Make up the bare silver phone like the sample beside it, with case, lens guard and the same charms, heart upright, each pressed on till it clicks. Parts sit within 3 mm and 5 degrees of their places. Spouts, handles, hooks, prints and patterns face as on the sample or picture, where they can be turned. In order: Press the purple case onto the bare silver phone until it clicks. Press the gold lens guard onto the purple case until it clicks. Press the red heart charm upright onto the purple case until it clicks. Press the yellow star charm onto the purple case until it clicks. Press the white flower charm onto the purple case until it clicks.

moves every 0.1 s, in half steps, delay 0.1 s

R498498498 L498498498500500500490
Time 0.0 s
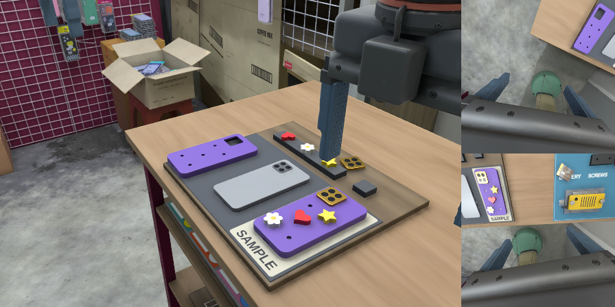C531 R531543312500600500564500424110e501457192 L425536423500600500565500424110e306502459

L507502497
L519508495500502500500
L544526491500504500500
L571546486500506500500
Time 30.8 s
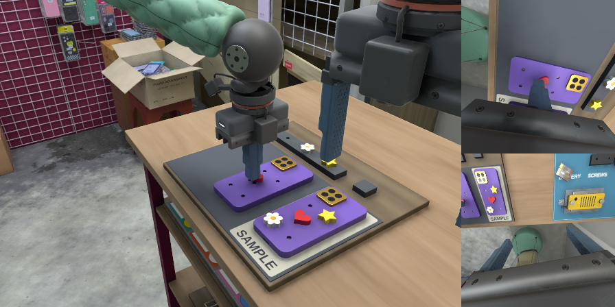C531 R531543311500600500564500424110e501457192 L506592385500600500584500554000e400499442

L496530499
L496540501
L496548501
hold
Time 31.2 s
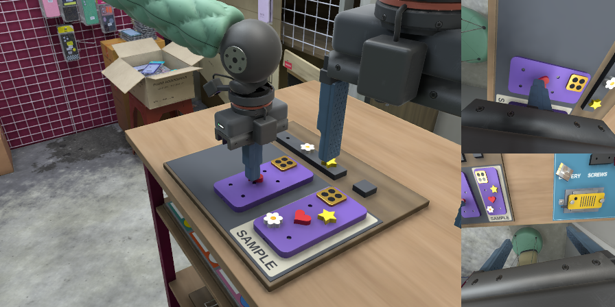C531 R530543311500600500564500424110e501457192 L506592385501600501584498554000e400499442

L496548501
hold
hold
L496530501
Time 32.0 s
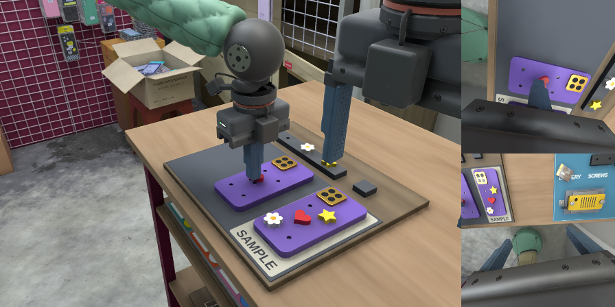C531 R531544312500600500564500423110e501457193 L507592385500600500584500554000e400499442

L498474500500500498537
L500470502
L501478504
L501488504
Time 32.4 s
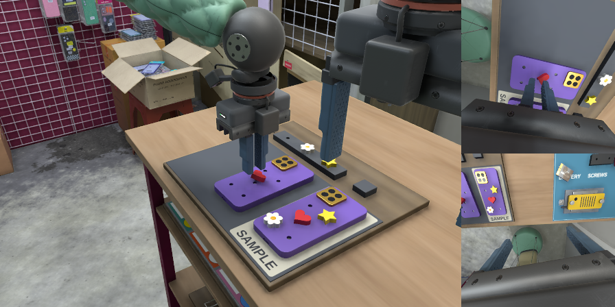C531 R531543311500600500564500424110e501457192 L507587385500600500584500554025e399497442

hold
L498498500
hold
hold
hold
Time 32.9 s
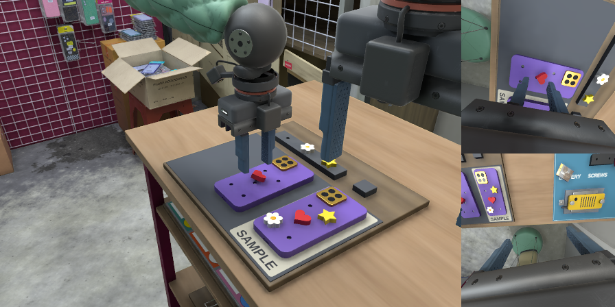C531 R531543312500600500564500424110e501457192 L507587386500600500584500554037e399496442

hold
L498498502497518504504
L500498502495538507500
L504500503490564510500e526542502
L503500505488582512500
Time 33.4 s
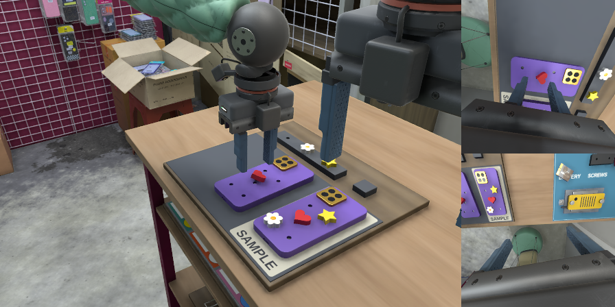C531 R531543311500600500564500424110e501457192 L507586386497600499591503542041e400499442

L503500505483592513500
L503500505482596513500e535560500
L503500505478596510500
L504498503474594510500e536558494
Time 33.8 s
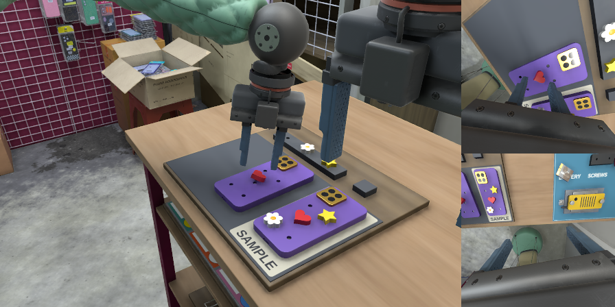C531 R531544312500600500564500424110e501457192 L509587387485599493597513479041e404508443

L503498505470592509500
L504498503468590507500e536556490
L501500504473570503500
L500498502482546501500
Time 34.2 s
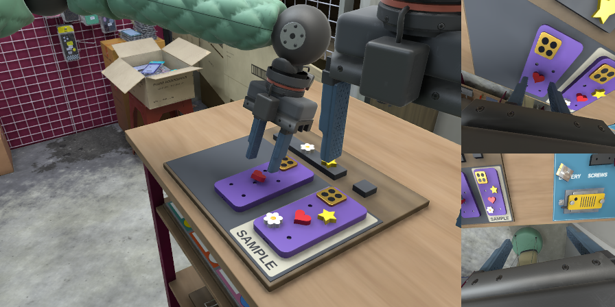C531 R531544311500600500564500424110e501457192 L510587387472595487561507421041e409519443

L498496502490524500500
hold
hold
hold
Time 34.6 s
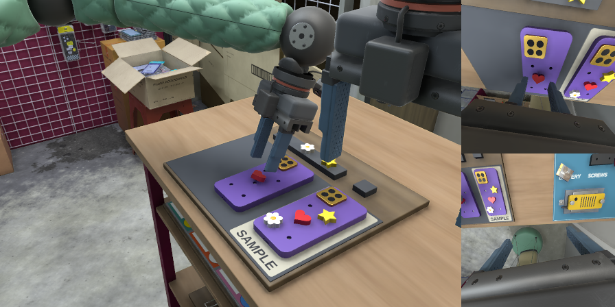C531 R531544312500600500564500424110e501457192 L511587388468594485542499409041e410523443

L492514497
L489528496500500502500
L487528496e509518497
L490516496
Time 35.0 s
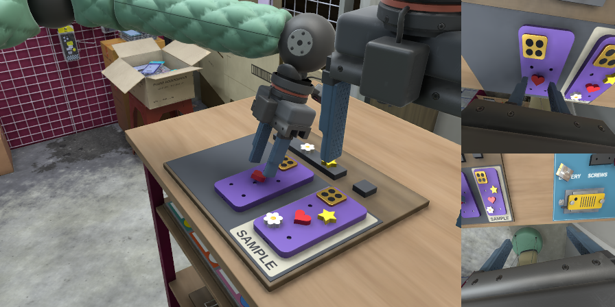C531 R531544311500600500564500424110e501457192 L510590387468593485542500409041e410524443

L494506499
L496504499500500500460
hold
hold
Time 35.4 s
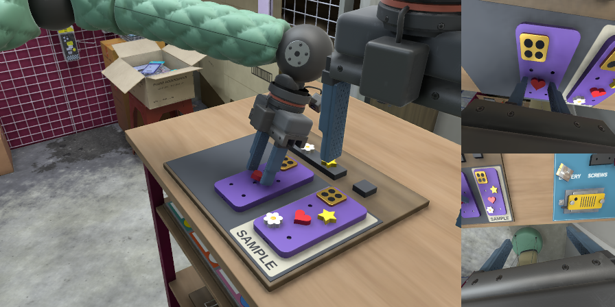C531 R531544311500600500564500424110e501457192 L509593387467593485542500409041e410525444

hold
L496496501
L496484499
L496472499503498496500
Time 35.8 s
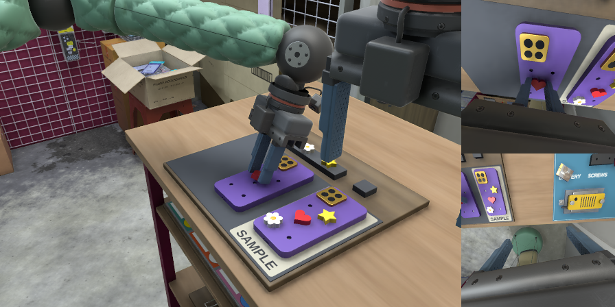C531 R531544311500600500564500424110e501457192 L509593387467593485542500409027e410525444

L495466495512492480500
L493472493520488465500
L492490490524484455500e458468519
L493510491519486459500e467478515
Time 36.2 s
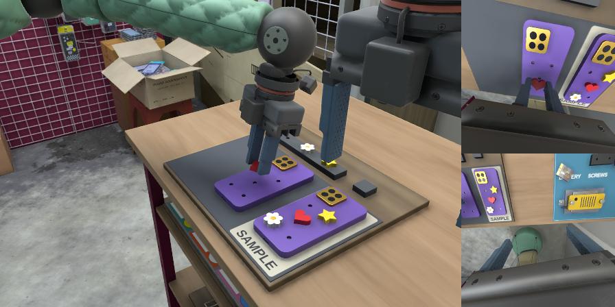C531 R531544311500600500564500424110e501457192 L508588386484599493548501412027e405520446

L495512495511492473500e482494509
L498504498504496490500e500508502
L500500500
hold
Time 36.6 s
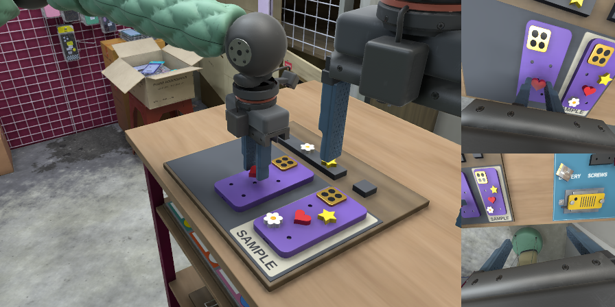C531 R531544311500600500564500423110e501457192 L508590385500600500553500415027e400516448

hold
hold
L494496501
L494496501
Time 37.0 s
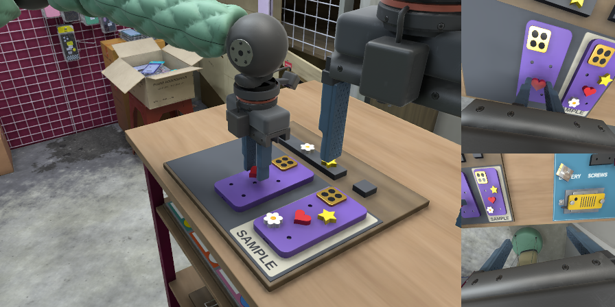C531 R531544311500600500564500424110e501457192 L508590385500600500553500415027e400516448

hold
hold
L498506500
L500514500500498500500
L500514500
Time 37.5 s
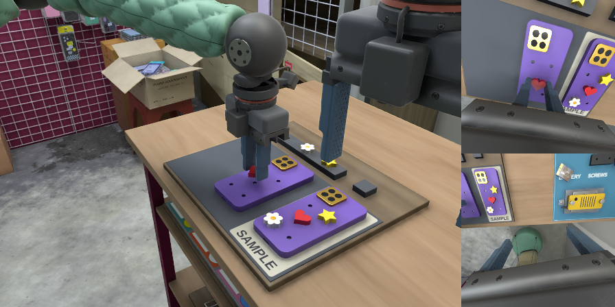C531 R531544311500600500564500424110e501457192 L507590385500600500553500415027e399516448

L498510502
L496506501
L496504499
L496502499
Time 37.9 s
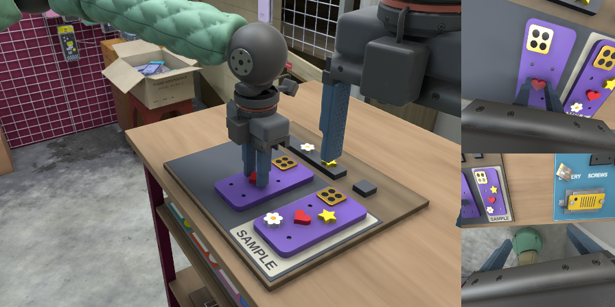C531 R531544311500600500564500424110e501457192 L508593385500600500554500416027e400518449

L498502500
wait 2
L498500500
L496498501500500498510
L496496501500500498509
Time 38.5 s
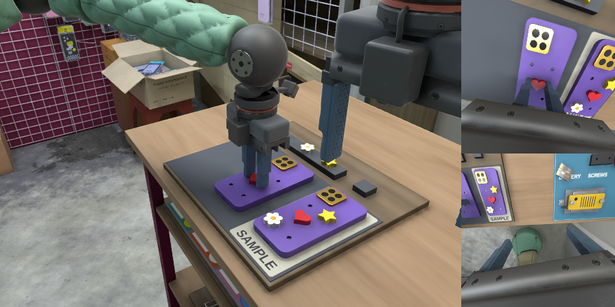C531 R531544311500600500564500424110e501457192 L508594385499600500554500416027e400518448

hold
hold
L498496500
L498488500
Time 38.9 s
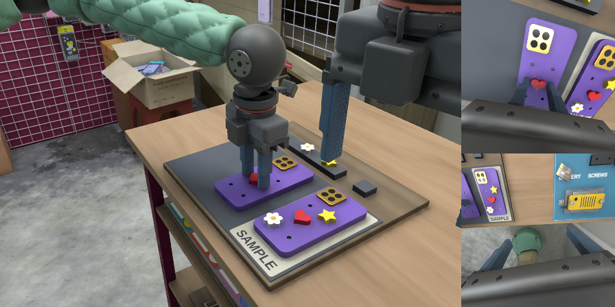C531 R531544311500600500564500424110e501457192 L507594385500600500554500416036e400518449

L498480500
L494480499
L492486497
hold
